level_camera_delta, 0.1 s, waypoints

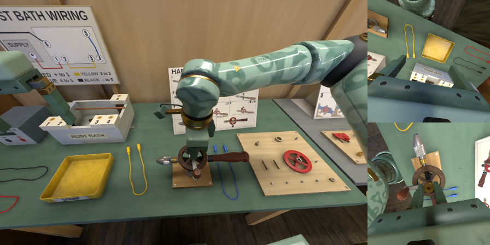R 28 324 215, -1 100 0, -2 0 100, 26. L -297 176 184, 0 100 0, -98 0 -20, 110. Base. Head -12 44. Camera 475, 0 70 72, 100 0 0

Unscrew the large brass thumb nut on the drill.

R500499499500387500492 L500500500500500500500 B500500500 E501500
